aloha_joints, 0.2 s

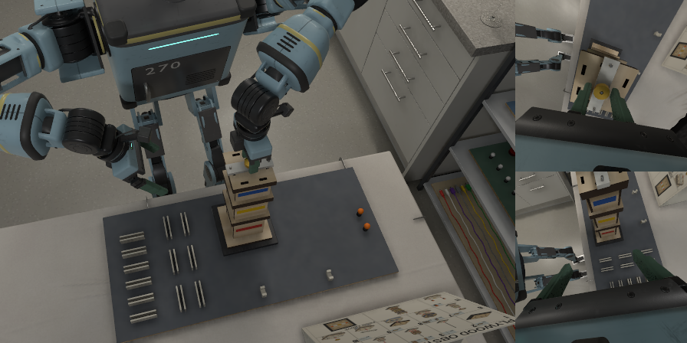R joints 132 62 -104 129 -68 55 -22, 394 -149 345, 8 56 -82, 99 -12 1, 110. L joints 154 12 -126 99 -48 66 152, 451 54 357, -1 1 -100, 100 -3 -1, 35. Torso joints 449. Base. Camera 984 -207 1250, -47 25 -84, 38 92 7
[2.686, 0.217, -2.199, 1.731, -0.846, 1.152, 2.654, 0.32, 2.311, 1.083, -1.814, 2.245, -1.183, 0.956, -0.387, 1.00, 0.449, 0.000, 0.000, 0.000]

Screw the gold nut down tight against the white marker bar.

[2.749, 0.175, -2.273, 1.732, -0.765, 1.104, 2.948, 0.32, 2.317, 1.085, -1.811, 2.247, -1.180, 0.960, -0.385, 1.00, 0.448, 0.000, 0.000, 0.000]
